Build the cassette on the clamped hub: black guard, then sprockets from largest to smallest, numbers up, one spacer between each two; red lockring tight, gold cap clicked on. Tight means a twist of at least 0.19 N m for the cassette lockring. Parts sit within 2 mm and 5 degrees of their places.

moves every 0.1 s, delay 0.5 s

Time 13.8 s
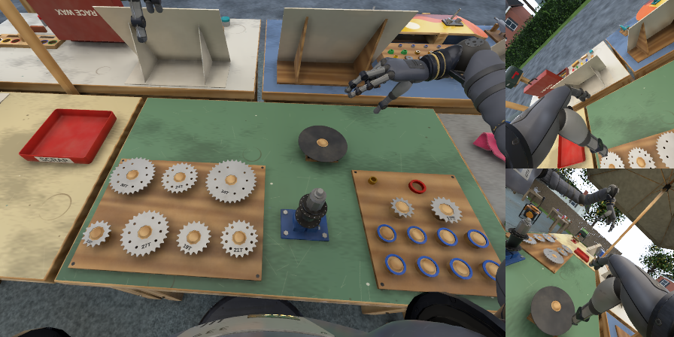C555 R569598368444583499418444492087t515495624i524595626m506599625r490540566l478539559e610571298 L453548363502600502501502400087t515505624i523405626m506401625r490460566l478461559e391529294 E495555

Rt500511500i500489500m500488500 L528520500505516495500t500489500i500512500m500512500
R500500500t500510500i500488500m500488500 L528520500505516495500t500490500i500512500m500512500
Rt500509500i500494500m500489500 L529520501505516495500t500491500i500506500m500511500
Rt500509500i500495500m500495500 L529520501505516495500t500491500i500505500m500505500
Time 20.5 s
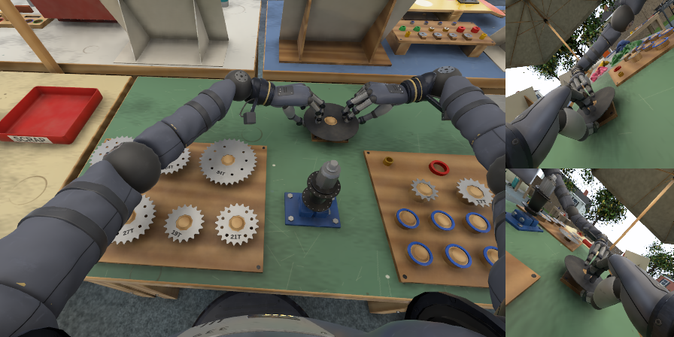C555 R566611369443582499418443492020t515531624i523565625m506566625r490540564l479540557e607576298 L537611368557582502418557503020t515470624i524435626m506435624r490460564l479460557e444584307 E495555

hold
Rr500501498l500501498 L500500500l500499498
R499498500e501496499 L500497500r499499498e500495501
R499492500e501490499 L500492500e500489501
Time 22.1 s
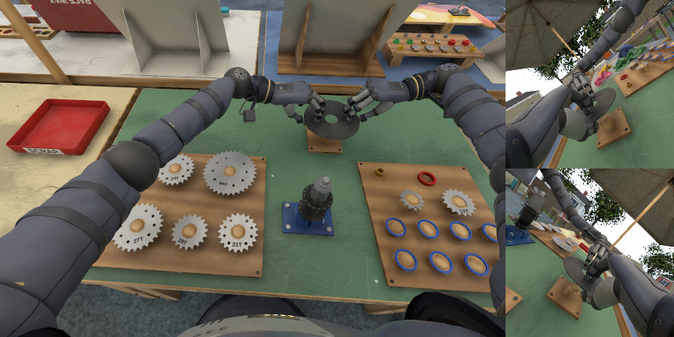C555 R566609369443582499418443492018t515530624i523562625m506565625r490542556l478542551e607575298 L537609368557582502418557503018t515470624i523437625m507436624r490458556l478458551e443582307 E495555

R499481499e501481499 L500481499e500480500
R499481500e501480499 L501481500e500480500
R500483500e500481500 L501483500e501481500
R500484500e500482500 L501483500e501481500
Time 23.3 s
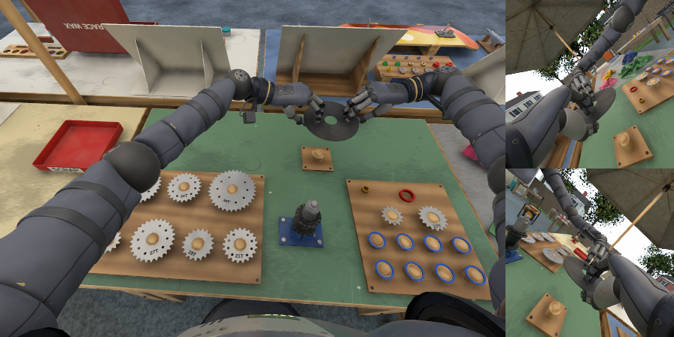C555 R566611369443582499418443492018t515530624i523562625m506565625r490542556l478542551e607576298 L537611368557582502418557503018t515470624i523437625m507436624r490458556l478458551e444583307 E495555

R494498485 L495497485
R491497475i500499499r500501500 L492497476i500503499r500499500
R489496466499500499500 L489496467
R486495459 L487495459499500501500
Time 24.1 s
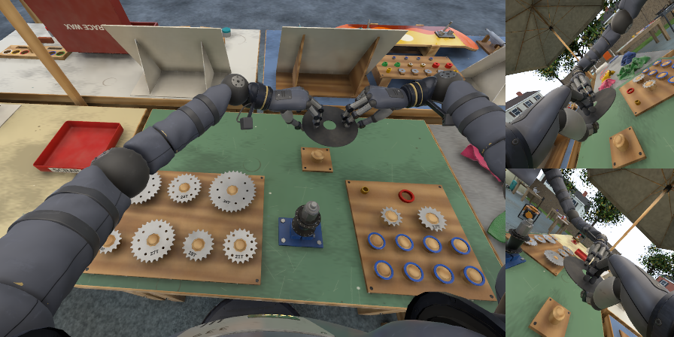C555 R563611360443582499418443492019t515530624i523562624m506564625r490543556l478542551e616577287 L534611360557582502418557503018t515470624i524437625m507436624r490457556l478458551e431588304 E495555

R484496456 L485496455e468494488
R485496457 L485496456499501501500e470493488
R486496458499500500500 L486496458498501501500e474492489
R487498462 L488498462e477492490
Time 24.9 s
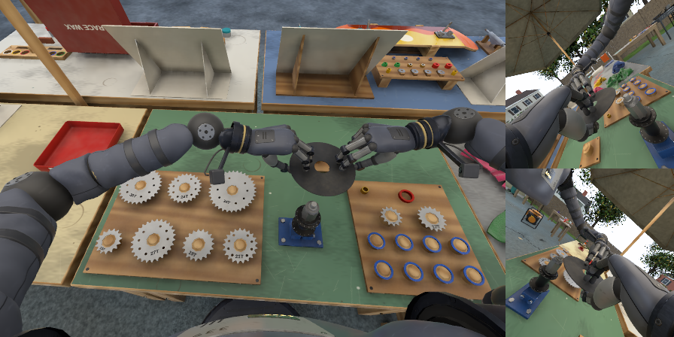C555 R550607320443582497418443494018t515530624i523562624m506565625r490543556l478542551e633562259 L521607319557582500418557501018t515470624i524437625m507436624r490457556l478458551e400588293 E495555

R497511490 L497510490e496502495
R498512495 L498511495
R499510498 L499510498
R499506500 L500506500
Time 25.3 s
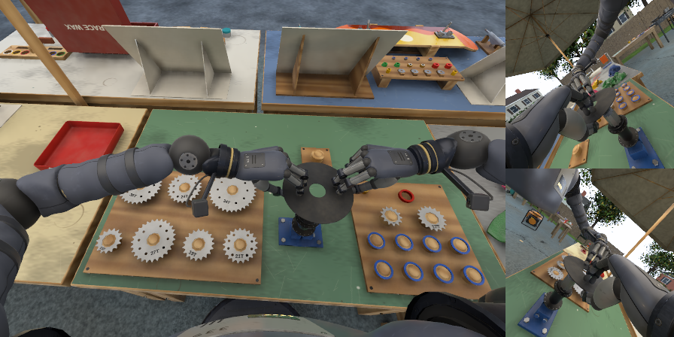C555 R546608309443582496418443495018t515530624i523562624m507565625r490543556l478542551e635555254 L517608308557582499418557500018t515470624i524437625m507436624r490457556l478458551e393587288 E495555

hold
hold
hold
R500501500 L501501501
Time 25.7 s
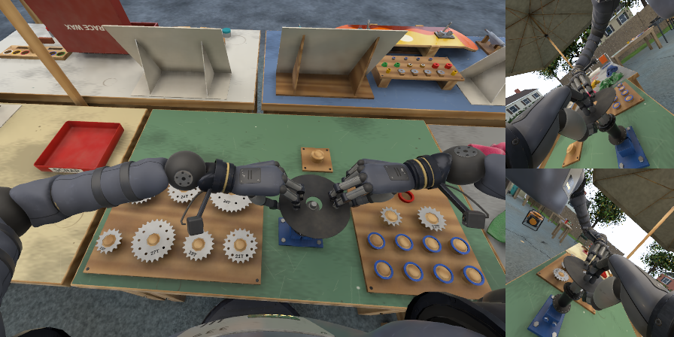C555 R545613304443582496418443495019t515530624i523562624m507565625r490543556l478542551e635556254 L516613303557582499418557500018t515470624i524437625m507436624r490457556l478458551e392589286 E495555

R501503501i500500501m499496499 L501502501t500488497m499502500
R500505501 L501504501
R500506500 L501506500
R500505500 L500506500
R499505500 L500505500
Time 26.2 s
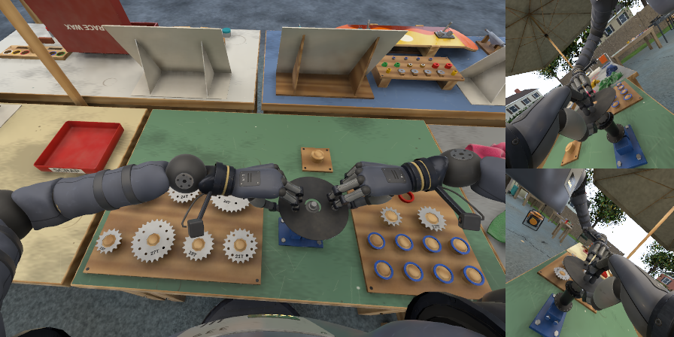C555 R545613305443582496418443495018t515530624i523562624m507565625r490543556l478542551e635556254 L516613304557582499418557500018t516470624i524437625m507436624r490457556l478458551e392589286 E495555

R499504500 L500504500
R500504500 L500503500
R500504500 L500504501
R499504500 L501504501
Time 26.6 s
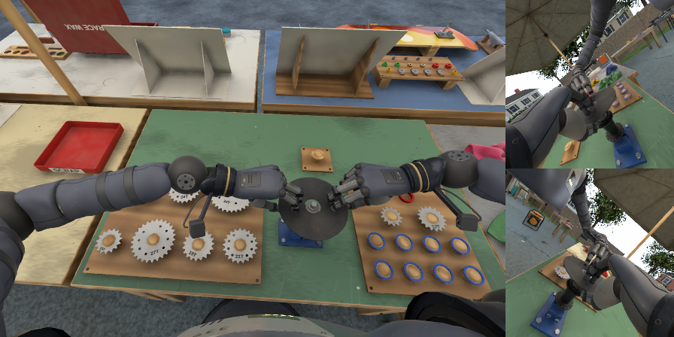C555 R545615305443582496418443495019t515530624i524563625m506565625r490543556l478542551e634557254 L516615304557582499418557500018t515470624i524438625m506436624r490457556l478458551e392590285 E495555

R499506500 L500506500
R500508500 L500508500
R500508500 L501509501
R499508500 L501508500
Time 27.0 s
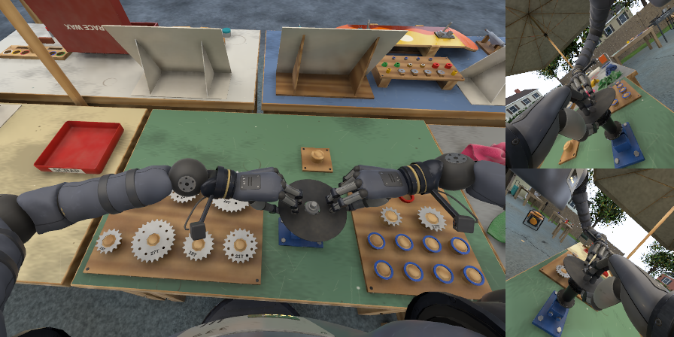C555 R545617305443582496418443495019t515530624i524563625m506565625r490543556l478542551e634558255 L516617304557582499418557500018t515470624i524438625m506436624r490457556l478458551e393591284 E495555

R499509500 L500508500
R500509500 L500509501
R500509500 L501509501
R499508500 L501508500
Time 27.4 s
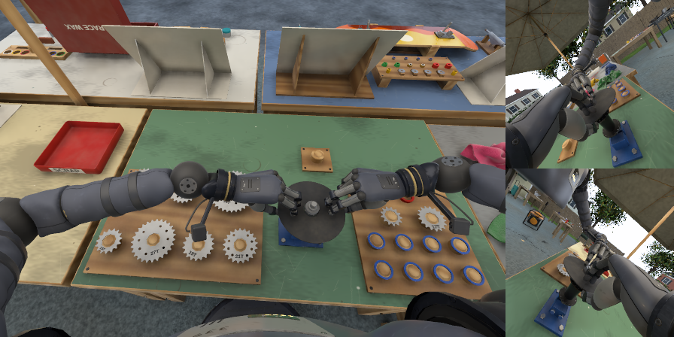C555 R545620305443582496418443495019t515530624i523563625m506565625r490543556l478542551e634560255 L516620304557582499418557500018t515470624i524438625m506436624r490457556l478458551e393593283 E495555

R499506501 L500506500
Rt501509498m500498500 Lt501490497i500501500
R500501500t500503500m500499500 L500501501t500497499m500501500
Rt500499500i500501500m500501500 Lt500501500i500499500m500499500
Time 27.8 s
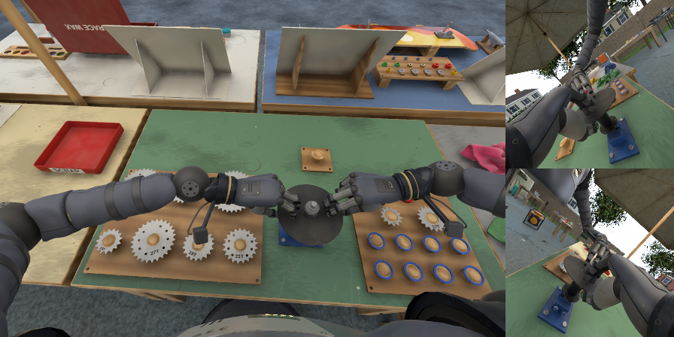C555 R545624305443582496418443495019t515530624i523563625m506565625r490543556l478542551e634562256 L516624304557582499418557500018t515470624i524438625m506436624r490457556l478458551e394595282 E495555

Rt500499500i500502500m500502500 Lt500502500i500498500m500498500
R502500500 L498501500t500501500
R505500500m500501500 L495500500
R506500500m500499500 L493500500m500501500
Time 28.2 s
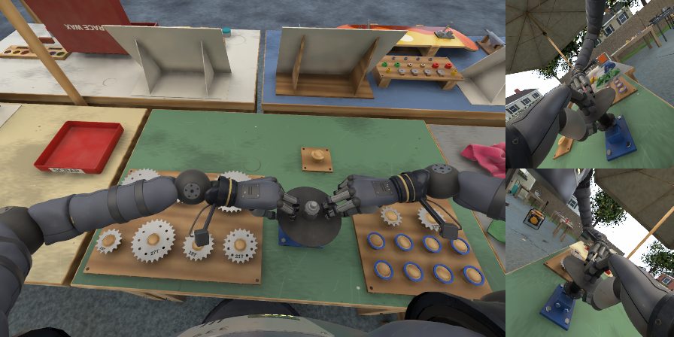C555 R545626305443582496418443495019t515530624i524563625m506565625r490543556l478542551e633563256 L516626304557582499418557500018t515470624i524438625m506436624r490457556l478458551e394596281 E495555

R508500500i500501500r500499502l500499501 L491500500m500502500
R510500500t500499500r500498503l500498503 L491500500t500501500m500501500r500501502l500501501
R508499501i500501500m500501500r500497504l501498506 L493499500i500499500m500499501r500500504l500502504
R505498501r500499506l500499504 L495498500i500498500r500501504l500501503
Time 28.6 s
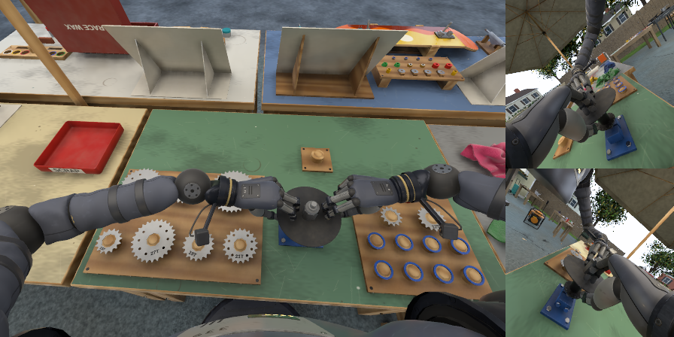C555 R546626305444582496418443495023t514528625i524565625m506566625r490543556l478542551e633563256 L515626304557582499418557500022t515472624i524436625m506434624r490457556l478458551e393596281 E495555

Rm500501501l500500502 L497499500l501501505
Rt501500500r500500504l500500502 Lm501499500r500503504
R500500500 Lr500502504l501501504
Rr500500502 Lr500501504l500500502
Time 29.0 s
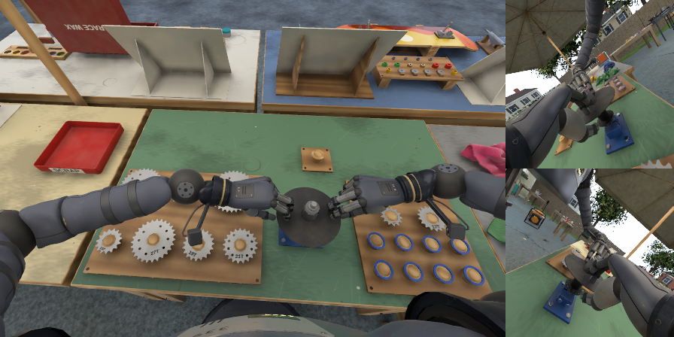C555 R550626305444583496418444495023t514527624i524566625m506566625r490541559l478540554e634561255 L511626304556583499417556500022t515473624i524436625m506435625r490458558l478460553e391596279 E495555

R500499500r500500501l501500501 L500498500l500500502
R499492500 L499492500l500500501e497494503
R497484502500499500500t500501500m500499500l501499501 L495487502500499500500t501500500i500499500r500500501e494490503
R488479508500496500500i500499500 L484492507500496500500t501495499i500501500m500502499r499500500l500500499e487490494
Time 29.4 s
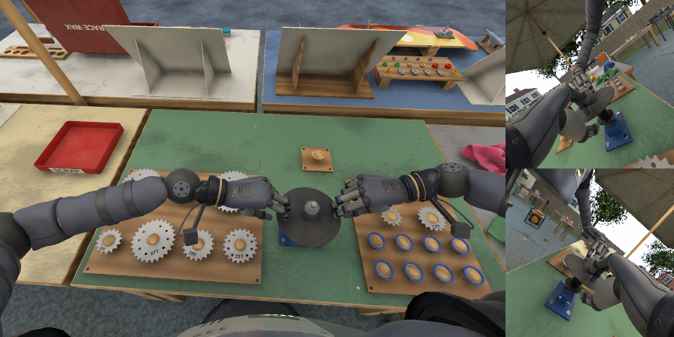C555 R550625305444583496418444495024t515527624i524566625m506567626r490540565l478540558e634561255 L511625304556583499417556500024t514473624i524434625m506434625r490460563l479461557e390595278 E495555

R478477514500494500500 L473500512501492500500t500499500m500501500l501500500
R468481520500493500500 L466508517501489500500t500497499i500501500m500501500
R463487525501492500500e483534536 L462514519501488500500t500493498i499502499m499503499r500499498l500500498
R461493527501492500500e478532542 L460516519501488500500t500502500i500499500m500499500r501500501l500500501
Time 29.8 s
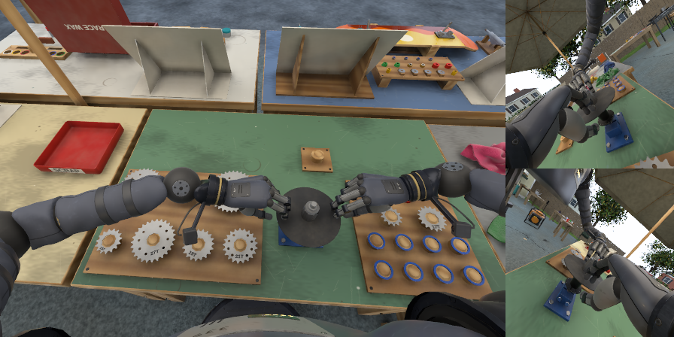C555 R550623305444583496418444495024t515527624i524566625m506567626r490540566l479540559e634559255 L510623304556583499417556500024t515473624i524434625m507434625r490460565l479461560e389593279 E495555

R460498528501492500500e472531544 L461516519501488500500t500499500i500501500m500501500r501500500l501500500
R460504527501492501500e467528544 L462516519501488500500t500496500i500502500m500502500r500500498l500500498
R461511526501492501500 L463516518501489501500t501492498i499504499m500504499l501500497
R463518525501492500500 L466515516501490501500t500504501i500499501m500498501r500500501l500500501
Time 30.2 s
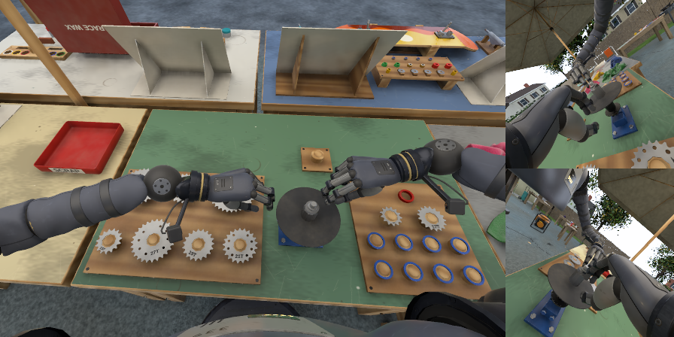C555 R539614312444583491419444487022t515528624i524565625m506566626r490540566l479539559e630571266 L498624310556583508418556490020t515470624i524435625m507435625r490460565l479461559e380591270 E495555

R466524523501492500500 L471514513501491500500r500500502l500500502
R468528521502492500500 L478514510501494500500r500500502
R470530520502493500500 L485514508r500500501l500500501
R474528518501493500500e460510523 L492512504500499500500
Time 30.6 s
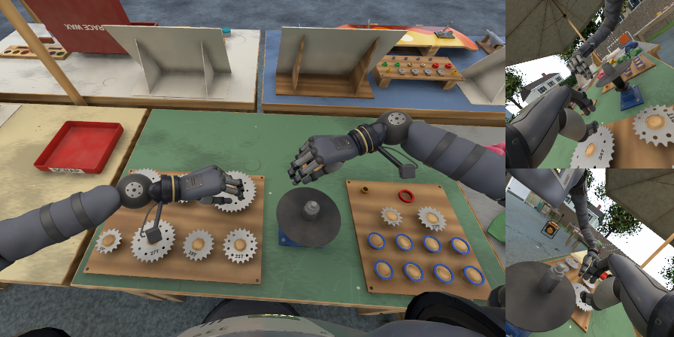C555 R522615324445582484421443475022t515528624i524565625m506566626r490540566l479539559e615583285 L480631319553583519421556476014t515466623i523437625m506437624r490460564l479461558e374591257 E495555

R478526515501494500500 L498510501
R484523511501496500500 L500506500
R490519507
R495515503
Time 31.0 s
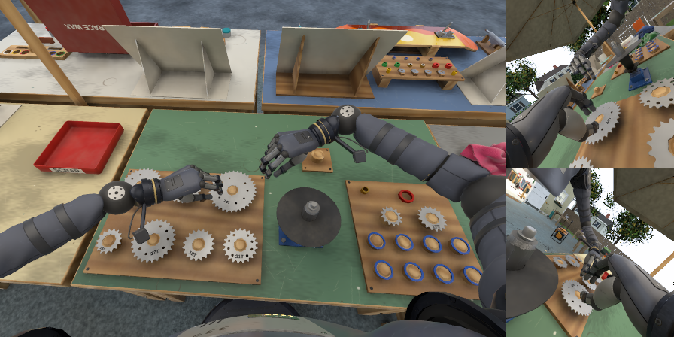C555 R506626334448582479425443465022t515528624i524565625m506566626r490540566l479539559e596592298 L468637325550582526424556468021t515471624i523435626m506435625r490460565l479461559e373594250 E495555

R498511501
hold
R500501500
hold
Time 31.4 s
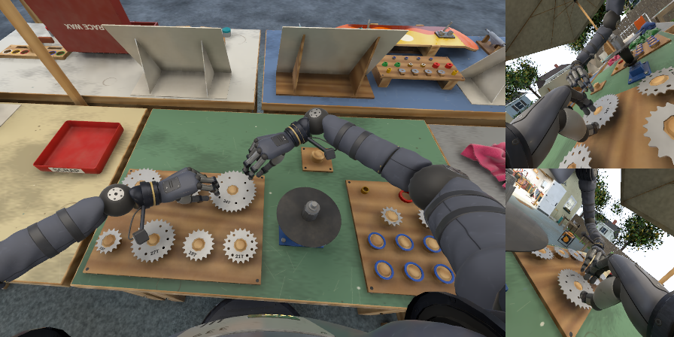C555 R497638340449582475429443458022t515528624i524565625m506566626r490540566l479539559e582595304 L467641325551582526424557467021t515471624i523435626m506435625r490460566l479461560e374595249 E495555

R501500500
hold
hold
R501506501 L501506500
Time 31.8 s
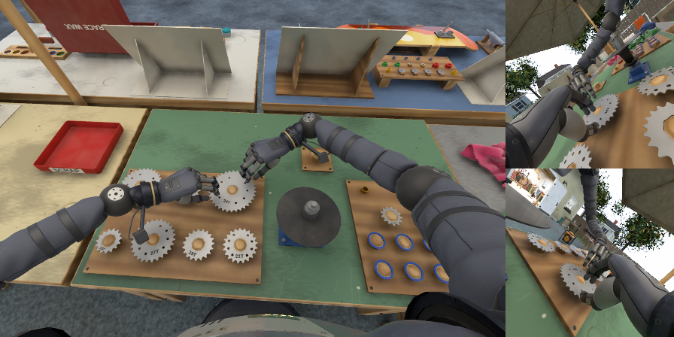C555 R496641340449582475429444459022t515528624i524565625m506566626r490540566l479539559e580596304 L467641325550582526424557467021t515471624i523435626m506435625r490460566l479461560e374595249 E495555

R501513502 L501512501
R501515501500499500500 L500514501
R500513500 L501513501e505506500
R498509499 L502509501
R496505498 L504505502
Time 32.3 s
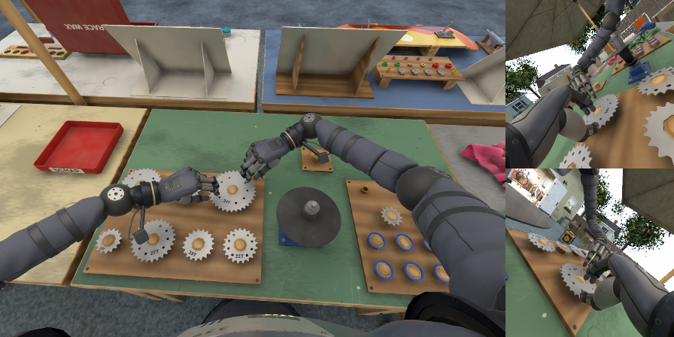C555 R497641341449583475429444459022t515528624i524565625m506566626r490540566l479539559e580597304 L467641325550582526424557467021t515471624i523435626m506435625r490460566l479461560e374596249 E495555

R494502497 L506503502501500501500
R494500497 L506500503
R496500498 L504499502500500500500
R499500499
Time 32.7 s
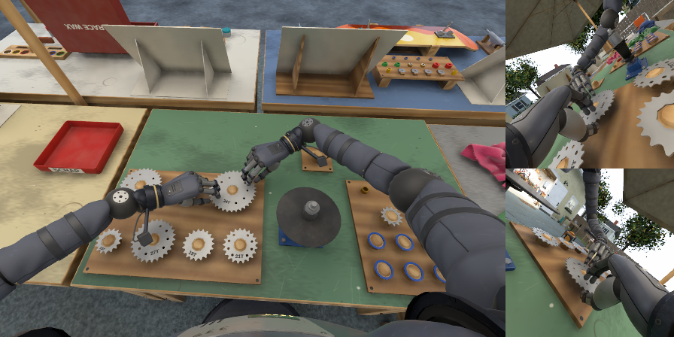C555 R497647341449582475429444458022t515528624i524565625m506566626r490540566l479539559e576599304 L468647326550582526424557467021t515471624i523435626m506435625r490460566l479461560e377599249 E495555

hold
Rt500504500i500497500 Lt500496500i500505500m500504500
Rt500505500i500496500 Lt500495500i500506500m500505500
Rt500505500i500496500 Lt500501500i500506500m500505500
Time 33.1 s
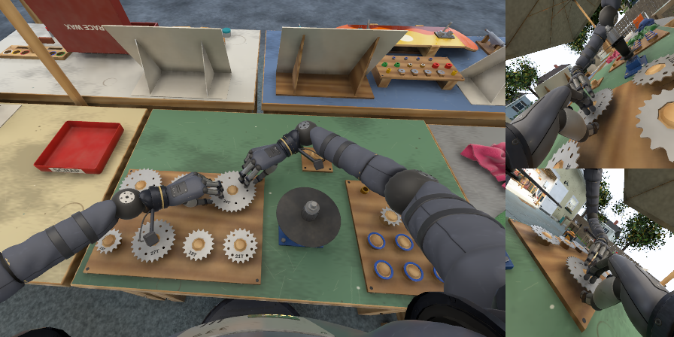C555 R495648340449583475429444458022t515528624i524565625m506566626r490540566l479539559e576599304 L470648327550583526424556468021t515471624i523435626m506435625r490460566l479461560e378600251 E495555

Rt500502499i500499499m500499499 L500501500t500496499i500502499m500502499
Rt500506498i500497499m500497499r500500499l500500499 Lt501491498i499503498m500503498r500500498l500500498
Rt500507498i499496499m500496499r500500497l500500498 Lr500500497
Rt500508498m500496499l500500497 Li499504499r500500497l501500497
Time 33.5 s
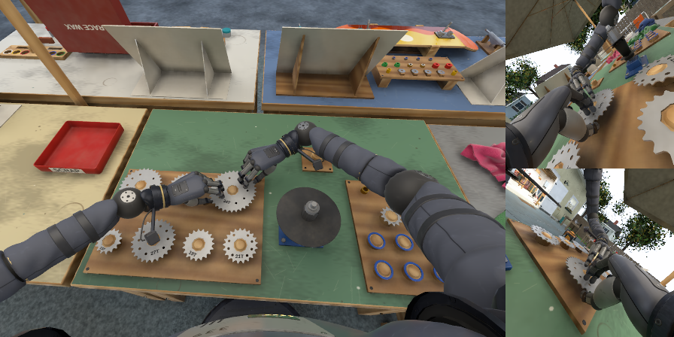C555 R495648340449582475429444458019t515531625i524564626m506566626r490540566l479539559e576599304 L470648327550582526424557468018t515472625i524439626m506437626r490460566l479461560e378600251 E495555

Rt501509498i499495499r500500497 Lt500491498i500505499m500504499r500500497
Rt501510497m500496499r500500497l501501497 Lt501490497m500505498r500500497l501499497
Ri499495498r500500497 Lt501489497i499506498r500500497
hold
Rt501510497r500500497l500500498 Lr500499497l500500498
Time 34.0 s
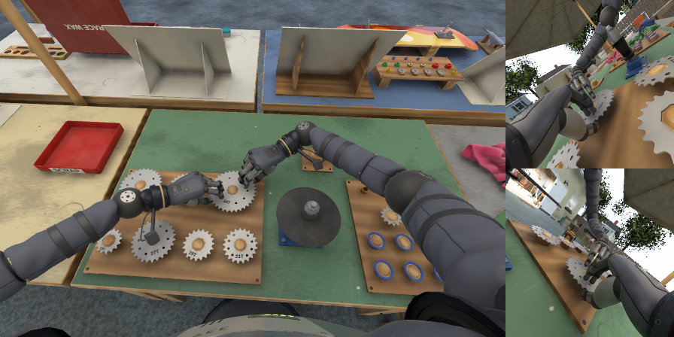C555 R495648340449582475429443458017t515532624i524563625m506564625r490540564l479539558e576599304 L470648327550582526424557468017t515470625i523438625m507437625r490460564l478461558e378600251 E495555

hold
R500499500 L500500500
R500494500i500496499m500495498r499501498l500501499 L500494500t501489497r499499498l500499498
R500486500e509493502 L501486500
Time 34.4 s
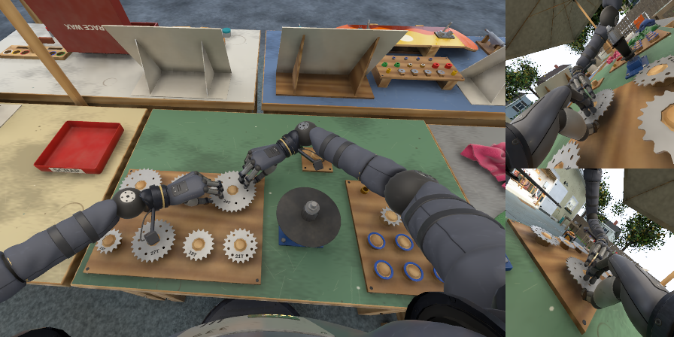C555 R495648340449582475429443458016t515532624i523563625m506564625r490540560l479540554e576599304 L470648327551582526424557468016t515470624i523439625m507438624r490460560l479460554e378600251 E495555

R501475498501502499500e518489501 L502475500500502501500
R505468495501504499500t501511497i500499500m500496499r500501499l500501499e526489496 L504467499500504501500i500503499m499503499r500498499l500499499
R513464490500505500500e535489490 L510464495500505500500
R520463485500506500500e541488485 L517463492500506500500
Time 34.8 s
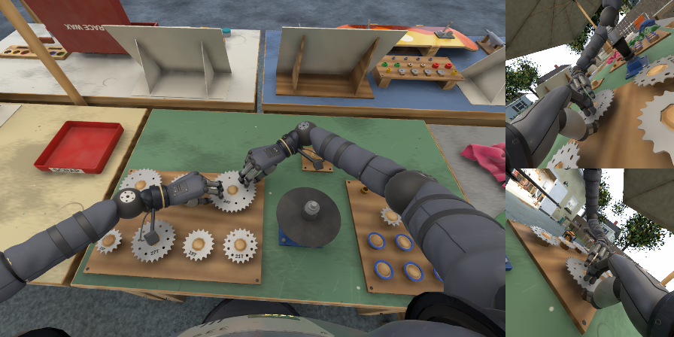C555 R495646340449582475429443458015t515532624i523561624m506564625r490541557l479540552e576599303 L470646327551582526424557468015t515470624i523441625m507439624r490459557l479459552e378600251 E495555

R523464482500507500500r500502499e543486481 L521463490499507501500
R524465481500507500500e541484479 L522464490499508501500
R525467481499507500500e538482478 L523467489500508500500
R526469480499507500500 L525469488500507500500
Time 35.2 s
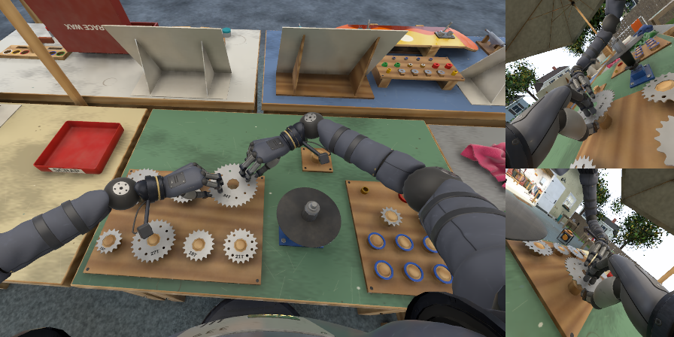C555 R498634338448583478427444461015t515532624i523561625m506563624r490541556l478542551e588594302 L472634326552582524423557472015t516470624i523441625m506439624r490457556l478458551e374592255 E495555

R529473478500507500500 L528473486500507501500
R532478476500507500500 L531478485500507501500
R535484475500507499500 L534484483499507500500e514494527
R536490474500506499500 L535490482499507500500
